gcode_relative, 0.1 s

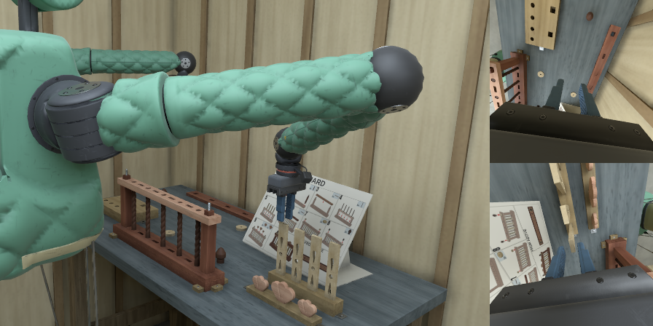R 672 -198 212, 0 0 -100, -100 -2 0, 24. L 802 485 393, 0 0 -100, 100 0 0, 30. Base. Camera -319 -1099 666, 66 72 -22, 74 -67 5

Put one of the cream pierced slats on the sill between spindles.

T1 G91 G1 X-0.6 Y0.1 Z-0.6 A-0.1 B0.1 C-0.2 S24.4
